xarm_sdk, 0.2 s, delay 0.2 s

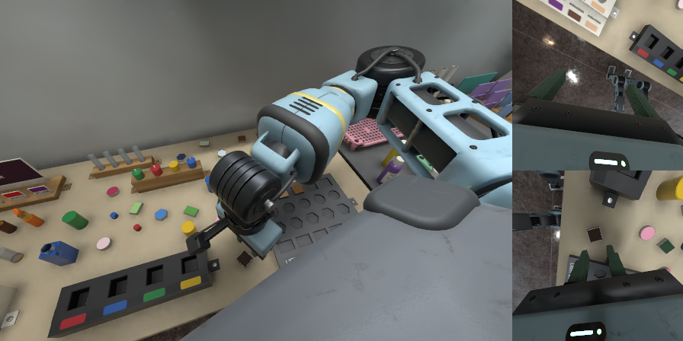R 327 -106 847, 0 0 -100, 97 26 0, 32. L 335 370 978, 0 0 -100, 0 -100 0, 110. Base. Head -32 50. Camera 195 -40 1259, 55 -34 -77, -53 -85 0
right.set_servo_cartesian([326.8, -105.8, 846.9, 179.7, -0.1, 105.2])
right.set_gripper_position(250)
left.set_servo_cartesian([335.1, 370.0, 978.3, -179.9, 0.0, 0.1])
left.set_gripper_position(850)
base.move(0.0, 0.0, 0.0)
head.move(-32.1, 50.0)

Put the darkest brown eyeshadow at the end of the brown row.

right.set_servo_cartesian([319.9, -89.2, 835.3, 179.7, -0.1, 107.7])
left.set_servo_cartesian([334.9, 369.5, 978.0, -180.0, 0.0, 0.1])
base.move(-0.2, -0.1, 0.0)
